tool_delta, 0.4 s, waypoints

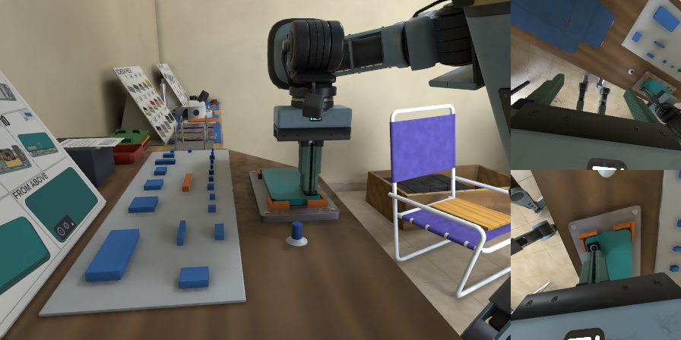R 85 191 548, 0 100 0, -100 0 -9, 3. L 93 -58 236, 0 100 0, -35 0 94, 110. Base. Camera 226, 0 30 96, 100 1 0

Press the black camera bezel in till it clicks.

R500500493500500500504 L500500500 B500500500
